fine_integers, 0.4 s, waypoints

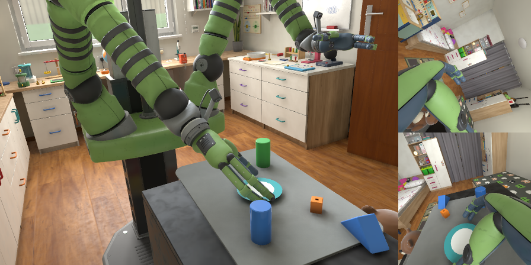R 713 19 28, 31 62 -72, 92 -38 6, 102, tips 15 -18 143, 23 99 144, 6 99 143. L 537 415 257, 67 -73 9, -74 -66 14, 118, tips 15 27 141, 23 -110 144, 6 -110 144. Camera 1176 -299 364, -86 36 -36, 42 91 -8
71306,1913,2792,-21573,-14786,-9176,10185,1502,-1763,14287,2279,9922,14420,616,9923,14336,53665,41457,25748,16487,-5889,16988,11810,1510,2746,14094,2316,-11017,14383,613,-11025,14371

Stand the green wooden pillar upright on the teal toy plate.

65052,3617,5897,-21662,-15451,-10032,7673,1506,-683,14324,2275,8271,14364,613,8170,14363,53655,41464,25749,16484,-5896,17000,11810,1510,2746,14094,2316,-11017,14383,613,-11025,14371
